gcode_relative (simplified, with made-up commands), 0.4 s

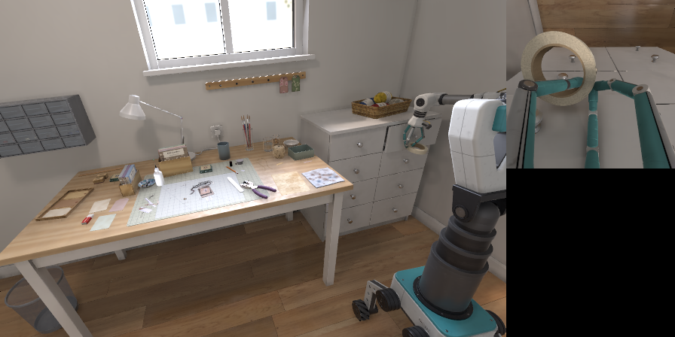R 713 -350 -3, 14 1 -99, 43 90 7, 7, tips 0 -17 197, 4 5 197, -1 5 196. Base. Camera -503 790 617, 89 -11 -45, -16 -98 -8

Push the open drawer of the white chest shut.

G91 G1 X20.2 Y2.3 Z0.5 A0.0 B0.0 C0.0 S49.8
